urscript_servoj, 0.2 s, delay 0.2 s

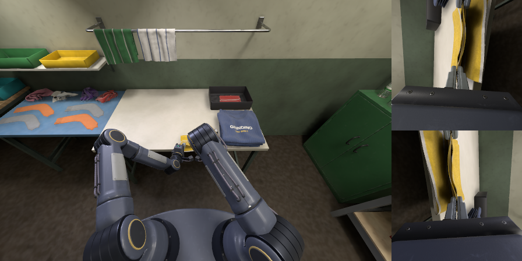R joints -35 87 -36 104 5 -65 -65, 586 -58 844, 89 24 -38, 39 1 92, 3. L joints 21 79 22 106 -10 -63 -131, 585 79 844, 90 -21 -38, -39 -1 -92, 3. Torso joints 593. Base. Head 0 49. Camera 52 1 1604, 66 0 -75, 0 -100 0
servoj([-0.6078, 1.5182, -0.6223, 1.8238, 0.0816, -1.1282, -1.1385]) # right
rq_move(249) # right
servoj([0.3711, 1.3848, 0.3892, 1.8441, -0.1664, -1.0945, -2.2873]) # left
rq_move(249) # left
set_torso([0.593])
set_base([0.000, 0.000, 0.0000])
set_head([-0.0011, 0.8513])

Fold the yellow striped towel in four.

servoj([-0.5969, 1.6361, -0.5959, 1.8141, 0.1936, -1.3283, -1.1804]) # right
rq_move(246) # right
servoj([0.4096, 1.4950, 0.3503, 1.8330, -0.3365, -1.2637, -2.2768]) # left
rq_move(246) # left
set_torso([0.591])
set_base([0.000, 0.000, 0.0004])
set_head([0.0012, 0.8507])
